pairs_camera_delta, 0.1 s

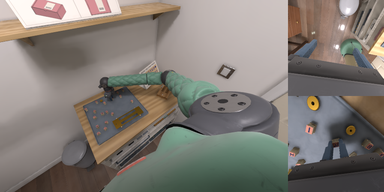R -312 26 964, 0 65 76, 13 -75 64, 18. L -684 343 358, 0 65 76, 78 -47 41, 110. Base. Head -38 49. Camera 783, 1 -65 -76

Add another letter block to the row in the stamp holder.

R: position x=+1 y=-14 z=-15 grip=-9 | L: position x=+0 y=+0 z=+0 rotation rx=+0.1 ry=-0.1 rz=+0.0 | base forward=+0 left=+0 turn_left=+0.0 | head pan=+0.1 tilt=+0.0
